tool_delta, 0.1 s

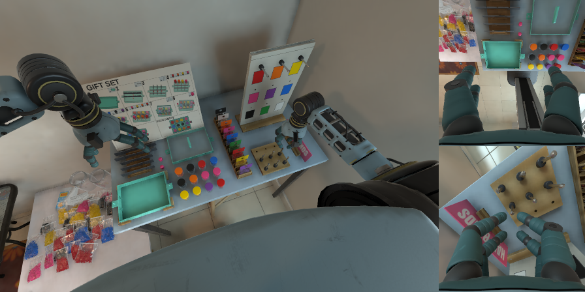R 274 628 380, 0 100 0, -98 0 19, 15, tips 19 -15 130, 19 16 131, -19 16 131, -19 -16 131. L -264 411 224, 0 100 0, 95 0 32, 112, tips 19 66 131, 19 -66 131, -19 -66 131, -19 66 131. Base. Camera 724, 0 87 50, 100 0 0

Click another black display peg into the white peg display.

R499500506500500500501i500500500m500500500r500500500 B500500500
